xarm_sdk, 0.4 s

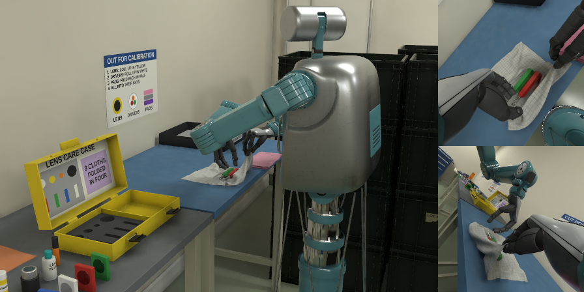R 364 -130 902, 29 48 -83, 46 69 56, 0, tips 15 42 126, 23 50 126, 4 46 125. L 383 -5 886, -40 -3 -92, -91 17 39, 31, tips 15 -24 124, 21 -70 125, 4 -70 125. Base. Camera -439 1684 1462, 44 -86 -26, -89 -46 1
right.set_servo_cartesian([363.8, -129.9, 902.2, 146.0, -1.5, 147.1])
right.set_gripper_position(0)
right.move_thumb(15.2, 42.5, 125.5)
right.move_index(22.7, 50.4, 125.7)
right.move_middle(4.3, 45.9, 124.8)
left.set_servo_cartesian([383.0, -5.0, 885.9, 157.0, -5.5, -98.4])
left.set_gripper_position(276)
left.move_thumb(15.2, -23.9, 124.4)
left.move_index(21.3, -70.0, 125.3)
left.move_middle(4.2, -70.1, 125.5)
base.move(0.0, 0.0, 0.0)

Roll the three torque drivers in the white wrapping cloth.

right.set_servo_cartesian([363.9, -130.0, 902.2, 146.0, -1.5, 147.1])
right.move_thumb(18.9, 75.2, 110.3)
right.move_index(18.0, 28.2, 114.9)
right.move_middle(5.1, 36.6, 119.4)
left.set_servo_cartesian([374.1, -5.4, 876.4, 150.8, -2.1, -95.4])
left.set_gripper_position(278)
left.move_thumb(15.3, -23.6, 124.5)
left.move_index(21.3, -70.1, 125.3)
left.move_middle(4.2, -70.2, 125.5)
base.move(-0.1, -0.1, 0.0)
